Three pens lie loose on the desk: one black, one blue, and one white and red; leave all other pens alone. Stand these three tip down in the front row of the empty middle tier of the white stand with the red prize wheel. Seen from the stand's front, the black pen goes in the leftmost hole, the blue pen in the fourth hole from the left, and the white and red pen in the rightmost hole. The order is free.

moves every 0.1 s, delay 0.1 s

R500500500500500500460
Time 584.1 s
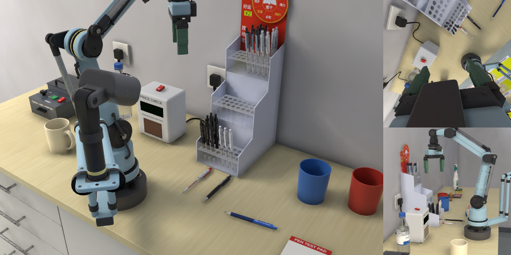C530 R491599538500600500515500401094

R502503498500499500460
R504508496500498500460
R509517490500495500500
R514527485500491500460
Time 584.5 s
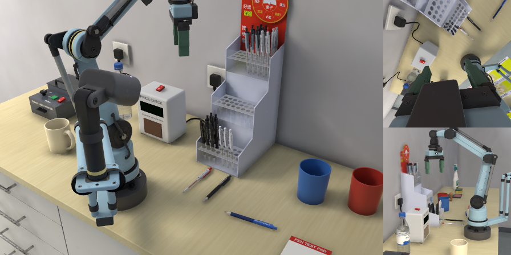C530 R492602536500600500518500402071

R519537479500488500467
R522544475500486500500
R524548472500485500500
R523549471500484500500
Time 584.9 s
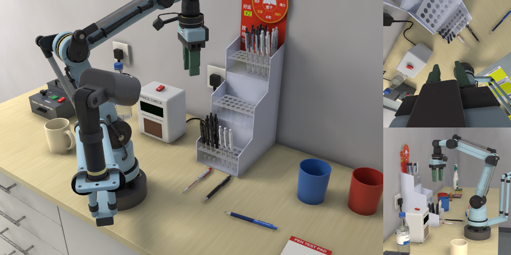C530 R501619527500600501536501407038

R522549471499484500500
R520548471499484500500
R520549470499484500500
R519550469500485500500
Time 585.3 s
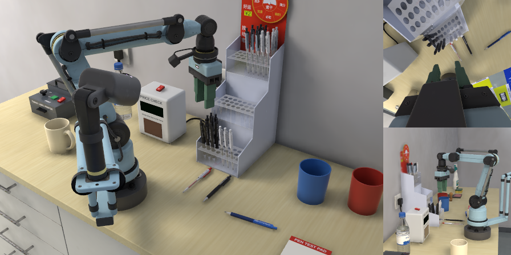C530 R509639515499600500556501417038

R518551470500485500500
R517551471500484500500
R515550473499484499500
R513548475499486499500
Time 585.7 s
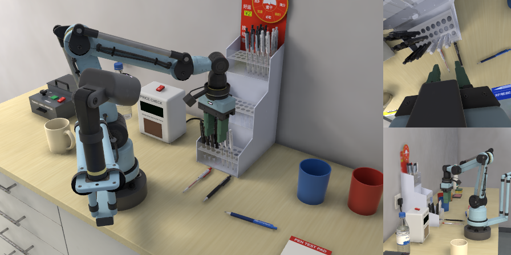C530 R516660503499600501572501431038

R510542480499489499500
R506533486500492499500
R503522492500495499500
R501514496
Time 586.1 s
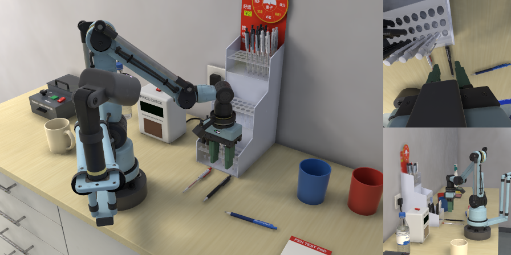C530 R519674497500600500580500440038

R500507499
R500503500
R500501500
hold
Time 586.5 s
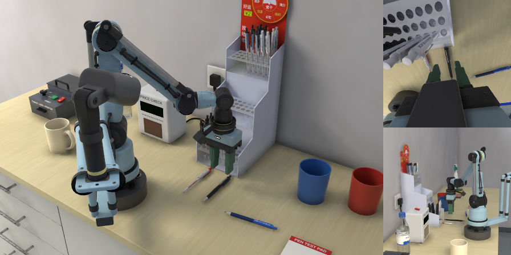C530 R519676497500600500580500440038

hold
R500501500
R500506499
R501513499
R501522498500499500500
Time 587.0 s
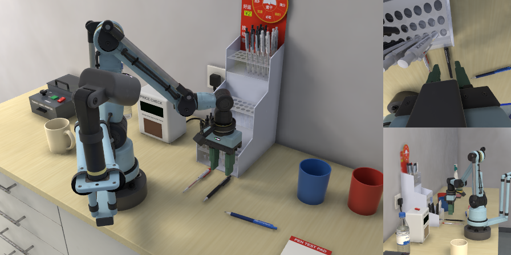C530 R519678496500600500580500440038

R500527498
R500526499
R500520500
R500512500
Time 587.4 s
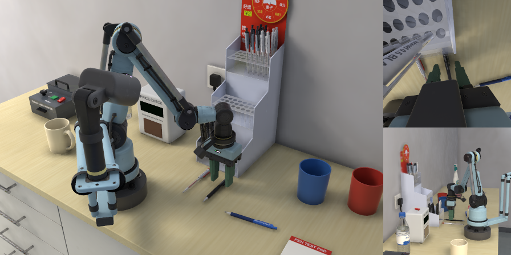C530 R519688496500600500581500441038

R500506500
hold
hold
hold
R500500500500500500462
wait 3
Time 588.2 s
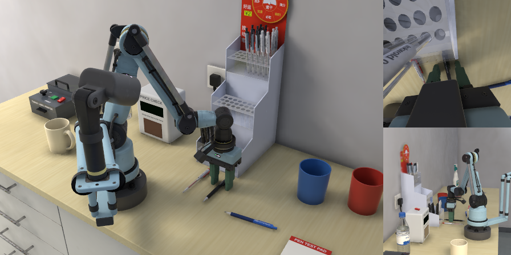C530 R519690496500600500581500441038

hold
hold
hold
hold
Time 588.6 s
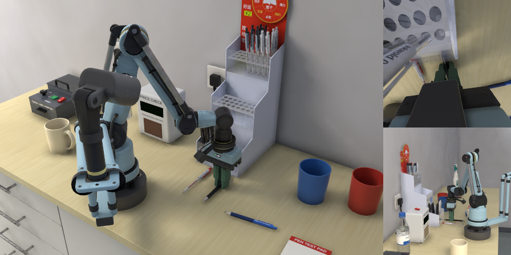C530 R519690496500600500581500441012

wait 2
R500495500
R500489500501500500500
R499478500504500499500
R498469501508499498500
R496460503514498495500
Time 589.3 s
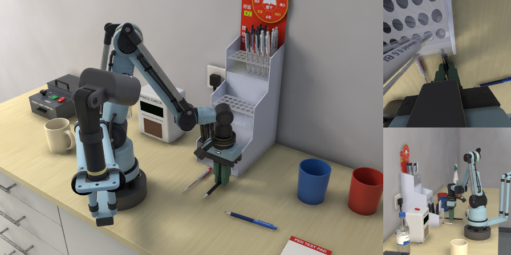C530 R519684496501600504581501441012

R496454507518497492500
R496448514522497490500
R497447520525497488500
R499445527526497487500
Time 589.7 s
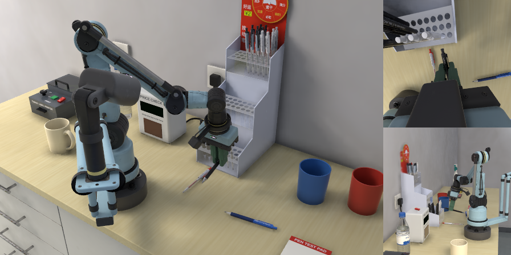C530 R517665500510595529584507446012

R502445531526497486500
R505445536526496486500
R507445538527496485500
R508446540527497485500
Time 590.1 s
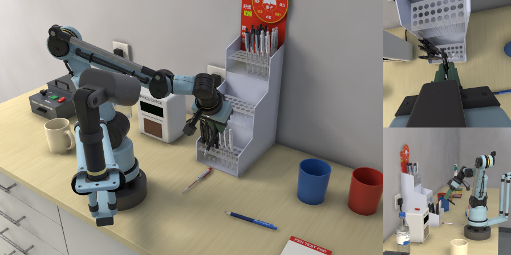C530 R518643512524576560588510453012

R507447540527497485500
R507450540526497485500
R506454539526497485500
R504461540526497485500
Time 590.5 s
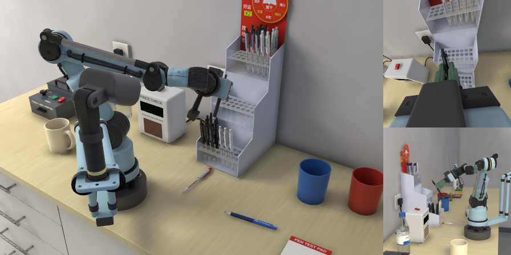C530 R521623528533545583591507459012

R502470539526498485500
R499485535523499486500
R496499528518499489500
R495509518511500493500
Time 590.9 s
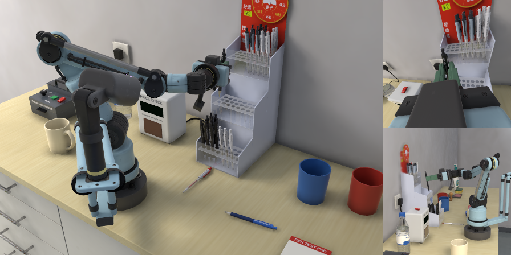C530 R521614543536509593593502463012

R496513509505500496500
R498511503502500498500
R499508501
hold
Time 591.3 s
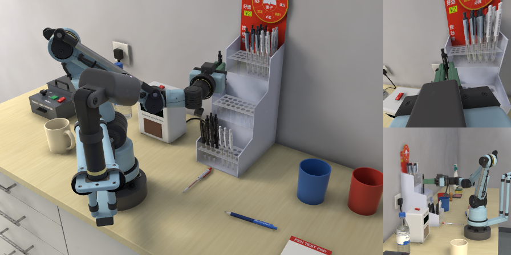C530 R520618546536500593593500464012

R500503500
R500501500
hold
hold
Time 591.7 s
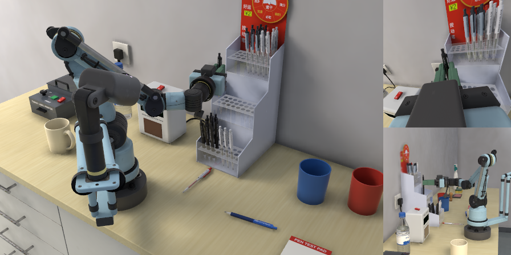C530 R520619546536500593593500464012

R500501500
R500504500
R500506500
R501506500
R501506500
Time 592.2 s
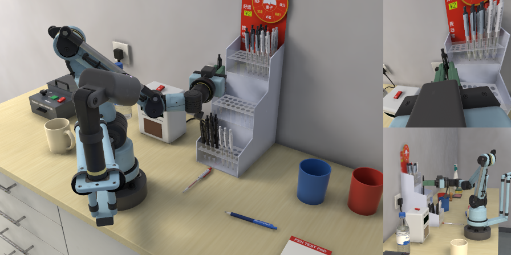C530 R520620546536500593593500464012

R500506500
R499506499
R500506500
R500507500
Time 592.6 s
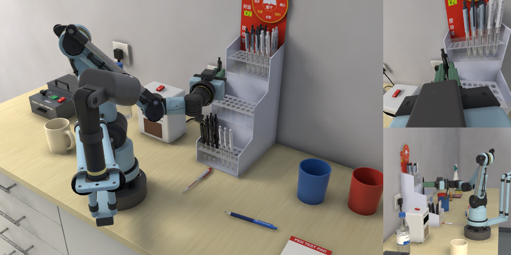C530 R520623546536500593593500464012

R500506500
R500506500
R500506500
R500506500
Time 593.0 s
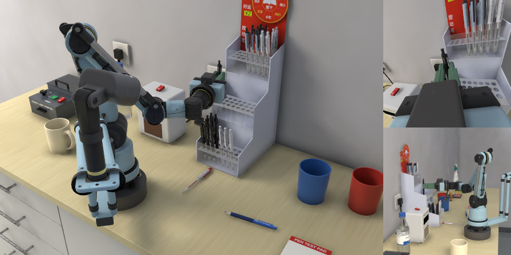C530 R520625546536500593593500464012

R500506500
R500507500
R500507500
R500506500
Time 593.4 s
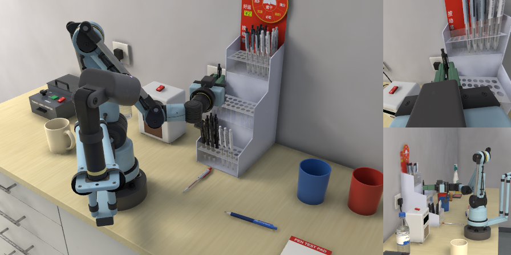C530 R520628546536500593593500464012

R500506500
R500506500
R500506500
R500506500
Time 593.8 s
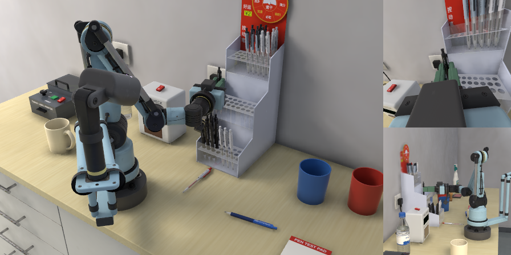C530 R520630546536500593593500464012

R500506500
R500505500
hold
hold
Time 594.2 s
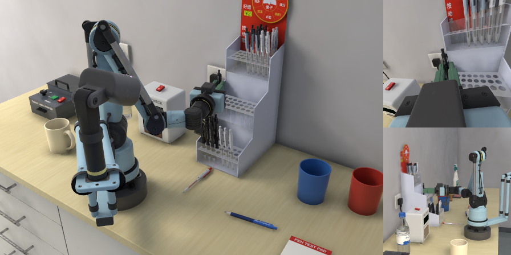C530 R520632546536500593593500464012

hold
R500500500500500500513
hold
hold
hold
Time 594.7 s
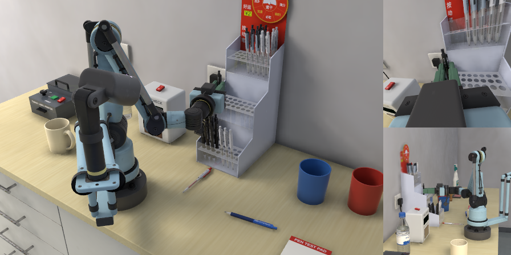C530 R520632546536500593593500464025

hold
hold
hold
hold
R499499494500501501500
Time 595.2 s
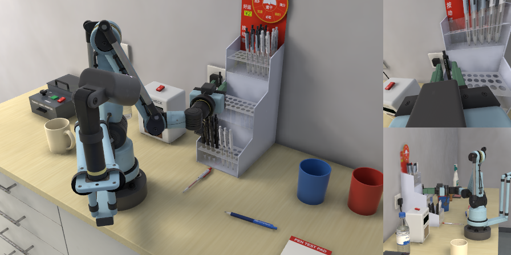C530 R520632546536500593593500464025

R499499486500502504500
R503501474500505510500
R508505465500508516513
R515510460498511522500
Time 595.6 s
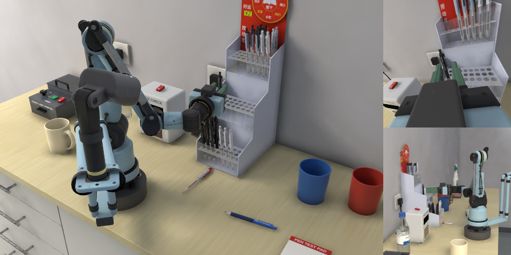C530 R521633537542505591590511458025

R520514459497513526500
R525517460495513529500
R526519462494513529500
R527520462492512528500
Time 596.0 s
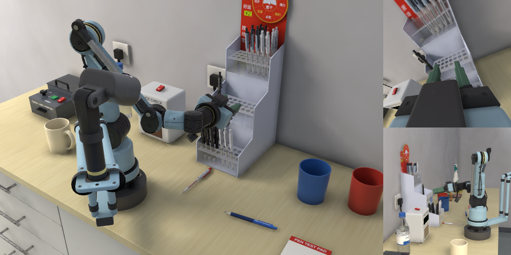C530 R530639521551528582572539442038

R525521461491512528500
R523521460490512528500
R520521460489513527500
R517521458488513527500
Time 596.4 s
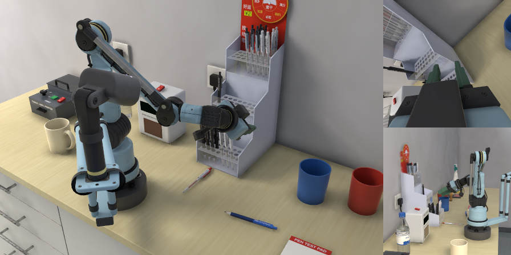C530 R539647505547557568543552426038

R512521458488513526500
R508522457488514526500
R504523456488515526500
R501522456488515525500
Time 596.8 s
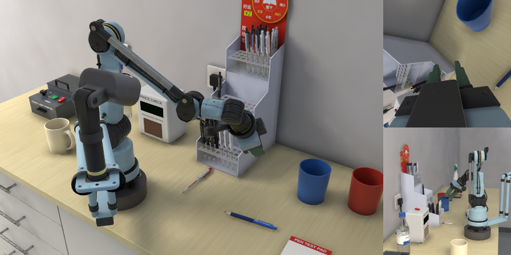C530 R543656488532581549509549413038

R499522456487515525500
R498522456486515525500
R497522458486514524500
R496521459486514523500
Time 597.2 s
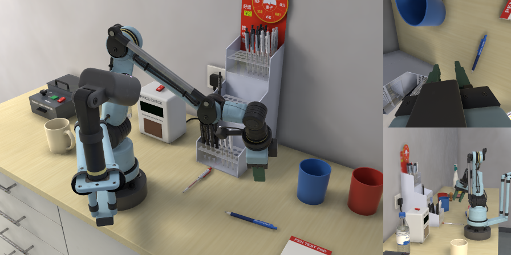C530 R542665471510595528477530407038

R496520461486514521500
R496518468487512517500
R497516476489509514500
R498513485493506509500
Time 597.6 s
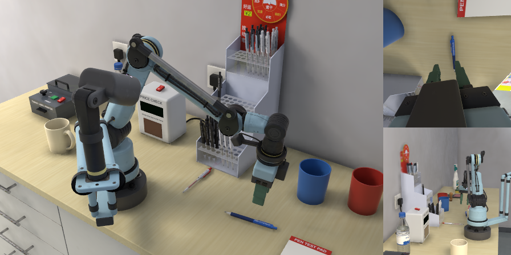C530 R541672457489599511457505410038

R499511492496504505500
R499507497
hold
R500501500
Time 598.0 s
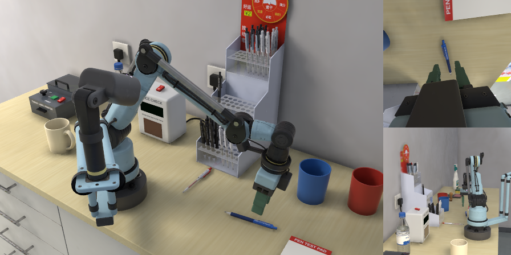C530 R540675455485598508453500411038

hold
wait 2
R500506500
R500513501
R501522501
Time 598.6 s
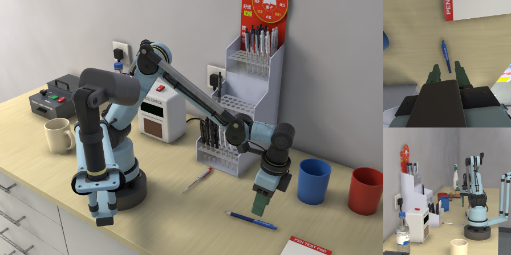C530 R540678455485598508454500411038

R501527501
R500526501
R500521501
R500512500
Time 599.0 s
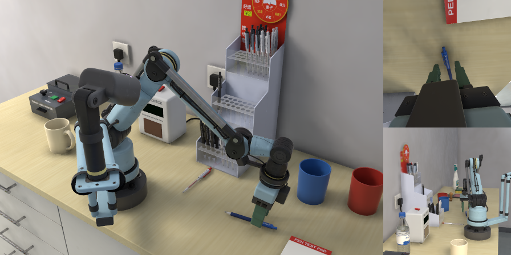C530 R540688456485598508454500411038

R500505500
hold
R500501500
R500500500500499500462
hold
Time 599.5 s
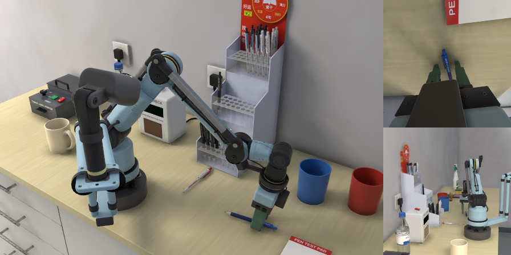C530 R540689456485598508454500411038

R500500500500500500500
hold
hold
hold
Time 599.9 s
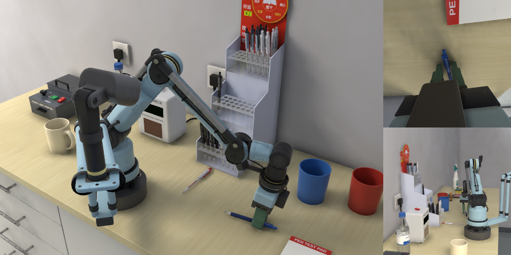C530 R540689456485598508454500411013

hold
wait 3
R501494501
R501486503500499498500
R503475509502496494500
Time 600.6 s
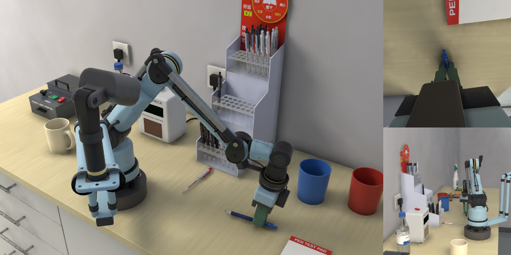C530 R541687456485599508454501411012

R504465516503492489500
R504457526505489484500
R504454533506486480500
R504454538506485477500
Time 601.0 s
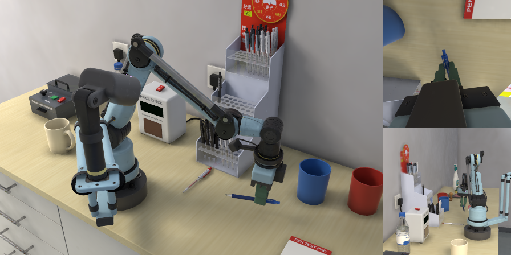C530 R542671465504599513469514406013

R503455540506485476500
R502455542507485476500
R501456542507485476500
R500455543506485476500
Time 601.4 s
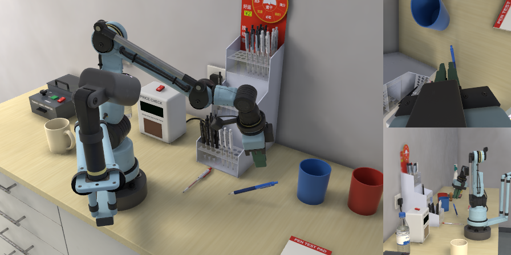C530 R543653482531592525496528404000

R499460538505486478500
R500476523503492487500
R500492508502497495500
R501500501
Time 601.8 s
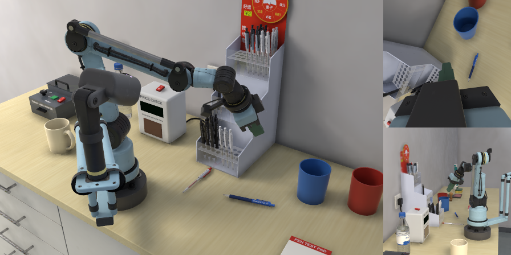C530 R543642492545583534513531406000

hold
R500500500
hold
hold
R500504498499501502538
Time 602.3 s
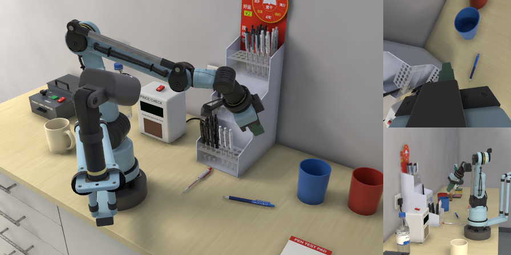C530 R543642492545582534514532406000

R501508495498502505500
R501516490497505510500
R501522486495507515500
R501529483494509519500
